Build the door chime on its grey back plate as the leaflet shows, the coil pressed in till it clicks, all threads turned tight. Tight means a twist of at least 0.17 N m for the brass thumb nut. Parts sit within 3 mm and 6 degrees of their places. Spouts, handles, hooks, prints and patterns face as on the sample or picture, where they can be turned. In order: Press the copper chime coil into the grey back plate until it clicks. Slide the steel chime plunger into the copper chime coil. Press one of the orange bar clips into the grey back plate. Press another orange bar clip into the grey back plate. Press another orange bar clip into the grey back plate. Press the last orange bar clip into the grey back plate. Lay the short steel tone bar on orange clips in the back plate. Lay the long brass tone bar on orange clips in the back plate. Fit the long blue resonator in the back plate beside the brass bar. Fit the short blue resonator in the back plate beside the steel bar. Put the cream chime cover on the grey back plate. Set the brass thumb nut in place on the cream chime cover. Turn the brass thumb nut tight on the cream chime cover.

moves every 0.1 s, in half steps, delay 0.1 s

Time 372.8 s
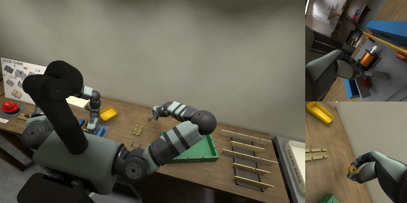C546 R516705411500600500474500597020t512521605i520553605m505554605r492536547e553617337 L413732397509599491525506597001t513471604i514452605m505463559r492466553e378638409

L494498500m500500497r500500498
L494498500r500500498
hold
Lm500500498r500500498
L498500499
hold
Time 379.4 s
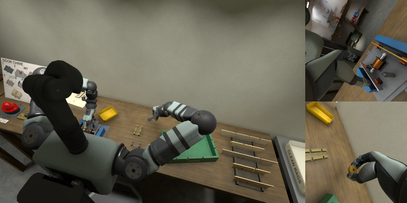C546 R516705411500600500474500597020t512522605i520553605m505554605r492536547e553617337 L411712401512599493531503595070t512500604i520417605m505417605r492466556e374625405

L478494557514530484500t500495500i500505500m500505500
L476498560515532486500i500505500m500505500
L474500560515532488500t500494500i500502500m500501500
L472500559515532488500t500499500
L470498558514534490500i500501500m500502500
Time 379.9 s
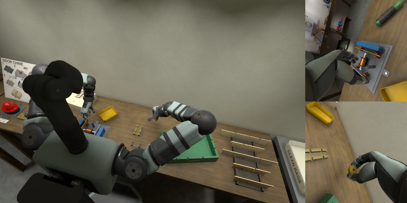C546 R516705411500600500474500597020t512522605i520553605m505554605r492536547e553617337 L405711417524597500554486583054t512493604i520426605m505426605r492466556e377618403

L468498558515534494500
L466500559514534496500
L465500557514534498500
L463500555512536499500
L463500555511536501500
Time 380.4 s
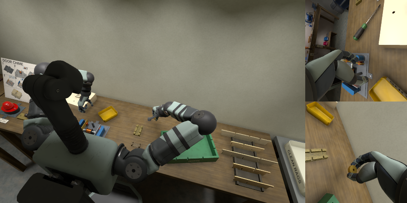C546 R516705411500600500474500597020t512522605i520553605m505554605r492536547e553617337 L397711433529596503576475560054t512494604i520427605m505427605r492466556e382616402

L462500553511536503500
L460498552511534503500
L460498552510534506500
L459496550508536508500
L459494550509536510500
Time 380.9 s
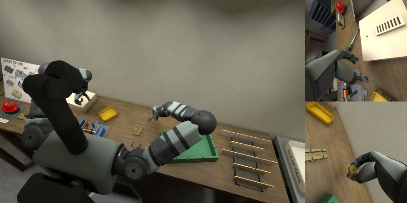C546 R516705411500600500474500597020t512522605i520553605m505554605r492536547e554617337 L386711448527596502592474530054t512494604i520427605m505427605r492466556e386616403

L459490548507534511500
L460486546505534511500
L460482546505534513500
L462478543506532515500
L462476543505532517500
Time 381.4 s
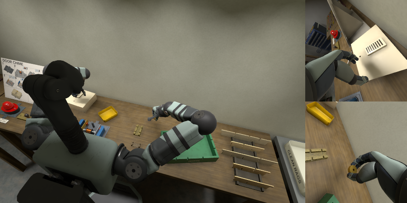C546 R516705411500600500474500597020t512522605i520553605m505554605r492536547e553617337 L375707461517599500598483498054t512494604i520427605m505427605r492466556e390617403

L462478543505534517500
L463482541505532517500
L467502533504528514500
L472524528501524512500
L482538517502514508500
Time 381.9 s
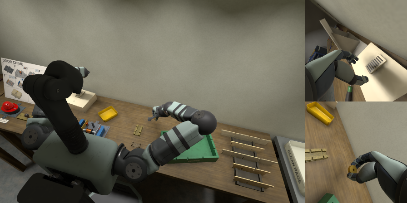C546 R516705411500600500474500597020t512522605i520553605m505554605r492536547e554617337 L366705471503600499595497470054t512494604i520427605m505427605r492466556e393619404

L491538506
L498524499
L499508496500500500500
hold
hold
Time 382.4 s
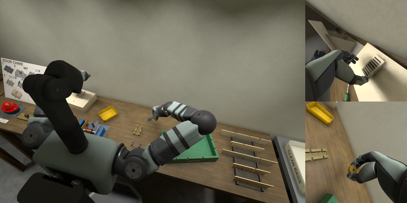C546 R516705411500600500474500597020t512522605i520553605m505554605r492536547e554617337 L364712473500600500594500466054t512494604i520427605m505427605r492466556e392625407

hold
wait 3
L501496496
hold
hold
hold
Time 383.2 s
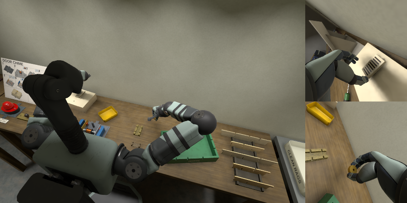C546 R516705411500600500474500597020t512522605i520553605m505554605r492536547e554617337 L364711473500600500594500466054t512494604i520427605m505427605r492466556e393625407

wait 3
L497518497t500499500i500502500m500501500
L497538497
L497542497i500501500
L498534499t500498500i500502500m501502500
L499530496t500495500i500505500m501505500
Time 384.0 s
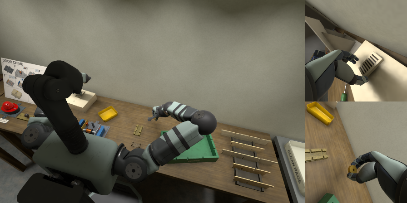C546 R516705411500600500474500597020t512522605i520553605m505554605r492536547e554617337 L364717473500600499594500466052t513493604i520428605m505428605r492466556e393629408

L499524496
L499514496500498500500t500495500i500505500m500505500
Lt500496500i500505500m500505500
Lt500496500i500505500m500505500
Lt500496500i500505500m500505500
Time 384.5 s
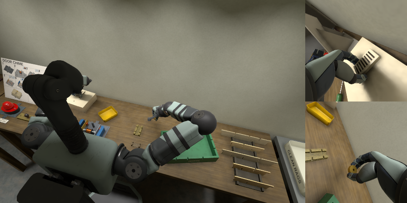C546 R516705411500600500474500597020t512522605i520553605m505554605r492536547e554617337 L364722473500600500594500467040t513487604i520435605m506434605r492466556e393633409

Lt500499500i500505500m500505500
Li501500500m499500500
Lt501486498i500505499m499505499r500500499
Lt502472492i499511497m499510496r500500497
Lt503464487i498517495m500516494
Lt503466488
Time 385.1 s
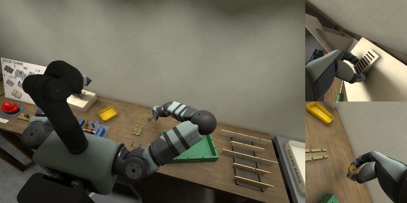C546 R516705411500600500474500597020t512522605i520553605m505554605r492536547e554617337 L364722473500600499594500467034t513485604i520438605m505438605r492466555e393633409

Lt503466488i498519495m500518494r500500498
Lr500500498
Lr500500498
hold
R502498499 L499496498t504465487i498518495r500500498
R517498510 L499484498
R537498523 L499466498
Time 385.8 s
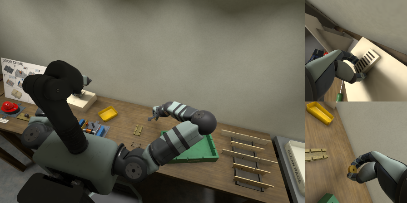C546 R517705411500600500474500597020t512522605i520553605m505554605r492536547e554617337 L364722473500600499594500467033t513484605i520439605m506438605r492466550e393633409

R557500537e506518509 L499444498r500499498
R569500544e505520513 L499424498
R569498542 L503408495502504501500
R562498538 L507400488502510499500
R544498528 L516418473500520500500r500499499
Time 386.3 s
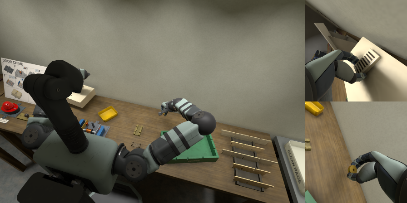C546 R533705422500600500474500597020t512522605i520553605m505554605r492536547e555620339 L364705473500600500594500465033t513484605i520439605m506439605r492465548e392622406

R529498517 L523446461500530500500
R513496509 L530472455500536500500
L529488453500536500500
R499498498 L531494453500538500500
L531496453500538500500
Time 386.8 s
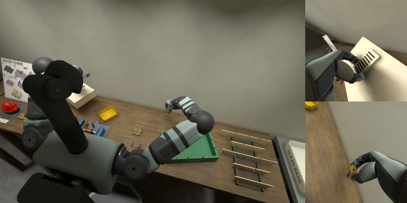C546 R538705426500600500474500597020t512522605i520553605m505554605r492536547e554622341 L371696462500600500580500440033t513484605i520439605m506439605r492464547e389604395

L531496453500538500500e478472473
L531496453500538500500
L529496453500536500500
L529496453500536500500
L531496453500538500500
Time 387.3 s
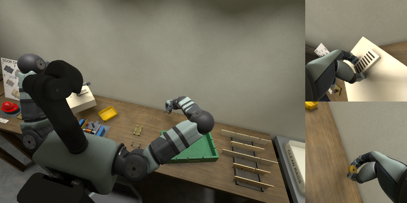C546 R538705426500600500474500597020t512522605i520553605m505554605r492536547e554622341 L380696450500600500554500416033t513484605i520439605m506439605r492464547e384595386

L531496453499538498500
L529496453499536498500
L529496453500536500500
L529496453500538500500
L529496453500538500500
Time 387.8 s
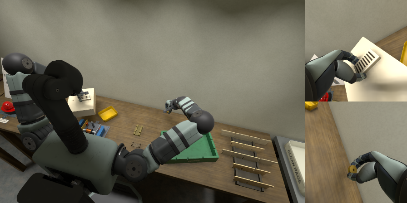C546 R538705426500600500474500597020t512522605i520553605m505554605r492536547e554622341 L388696438500600500522500402033t513484605i520439605m506439605r492464547e378591379

L530496455500536500500
L530496457500536500500
L531496461500538500500t505465486
L532496465500538500500
L534496471500538500500
